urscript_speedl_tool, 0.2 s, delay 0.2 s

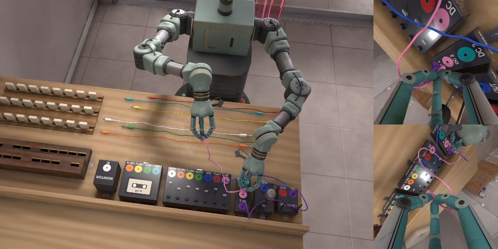R 78 1235 653, 5 76 -65, 4 -65 -76, 5, tips 0 -16 146, 8 1 144, -8 2 144. L 260 1411 506, -26 75 -60, 23 65 72, 4, tips 0 15 146, 7 -1 142, -8 -1 142. Base. Camera 1511, 1 87 50, 100 -1 0

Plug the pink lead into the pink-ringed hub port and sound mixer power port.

speedl(in_tool([0.000, 0.000, 0.000, 0.00, 0.00, 0.00]), a=5) # right
rq_move(255) # right
set_thumb([0.000, 0.000, 0.000]) # right
set_index([0.000, 0.000, 0.000]) # right
set_middle([0.000, 0.000, 0.000]) # right
speedl(in_tool([0.000, 0.000, 0.000, 0.00, 0.00, 0.00]), a=5) # left
rq_move(255) # left
set_thumb([0.000, 0.000, 0.000]) # left
set_index([0.000, 0.000, 0.000]) # left
set_middle([0.000, 0.000, 0.000]) # left
set_base([0.000, 0.000, 0.00])
